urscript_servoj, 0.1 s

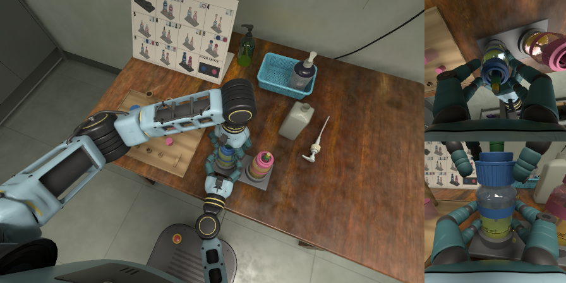R joints -25 -7 -33 101 69 24 5, 446 -2 74, 99 11 -11, 11 -99 0, 52, tips 19 -32 131, 19 36 131, -19 36 131, -19 -32 131. L joints 59 9 -62 88 57 -109 140, 454 -3 149, 0 1 -100, -28 -96 -1, 46, tips 19 31 131, 19 -31 132, -19 -31 131, -19 31 131. Torso joints 679. Base. Camera 211 -41 711, 39 14 -91, 36 -93 1
servoj([-0.4434, -0.1242, -0.5743, 1.7568, 1.2027, 0.4219, 0.0809]) # right
rq_move(137) # right
set_thumb([0.019, -0.032, 0.131]) # right
set_index([0.019, 0.036, 0.131]) # right
set_middle([-0.019, 0.036, 0.131]) # right
set_ring([-0.019, -0.032, 0.131]) # right
servoj([1.0312, 0.1531, -1.0782, 1.5398, 0.9885, -1.9048, 2.4385]) # left
rq_move(151) # left
set_thumb([0.019, 0.031, 0.131]) # left
set_index([0.019, -0.031, 0.132]) # left
set_middle([-0.019, -0.031, 0.131]) # left
set_ring([-0.019, 0.031, 0.131]) # left
set_torso([0.679])
set_base([0.000, 0.000, 0.0000])

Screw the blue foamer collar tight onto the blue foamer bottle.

servoj([-0.4414, -0.1220, -0.5756, 1.7555, 1.2016, 0.4239, 0.0854]) # right
rq_move(171) # right
set_thumb([0.019, -0.005, 0.122]) # right
set_index([0.019, -0.007, 0.115]) # right
set_middle([-0.019, -0.006, 0.116]) # right
set_ring([-0.019, 0.005, 0.116]) # right
servoj([0.9992, 0.1372, -1.0445, 1.5450, 0.9412, -1.9289, 2.6734]) # left
rq_move(217) # left
set_thumb([0.019, 0.020, 0.131]) # left
set_index([0.019, -0.020, 0.132]) # left
set_middle([-0.019, -0.020, 0.131]) # left
set_ring([-0.019, 0.021, 0.131]) # left
set_base([0.000, 0.000, 0.0001])
